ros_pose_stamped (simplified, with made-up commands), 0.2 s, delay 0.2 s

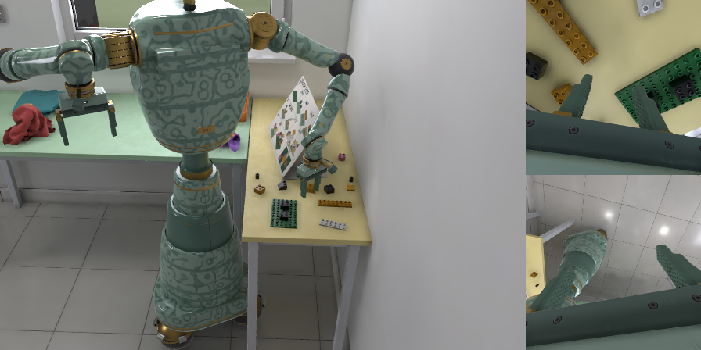R 361 -391 527, 1 1 -100, 0 -100 -1, 110. L 269 350 75, 0 0 -100, 26 -97 0, 55. Base. Camera 1621 -495 1233, -74 36 -57, 42 91 2
right_pose: {position: {x: 0.3614, y: -0.3910, z: 0.5274}, orientation: {x: -1.000, y: -0.001, z: -0.003, w: 0.003}}
right_gripper: {position: 0.1100}
left_pose: {position: {x: 0.2692, y: 0.3495, z: 0.0748}, orientation: {x: -0.992, y: -0.130, z: 0.000, w: 0.002}}
left_gripper: {position: 0.0554}
base: {forward: 0.0000, left: 0.0000, turn_left: 0.000}

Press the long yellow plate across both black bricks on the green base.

right_pose: {position: {x: 0.3612, y: -0.3908, z: 0.5274}, orientation: {x: -1.000, y: -0.001, z: -0.003, w: 0.003}}
left_pose: {position: {x: 0.2876, y: 0.4168, z: 0.0676}, orientation: {x: -0.927, y: -0.375, z: 0.004, w: 0.005}}
base: {forward: 0.0002, left: 0.0002, turn_left: -0.001}
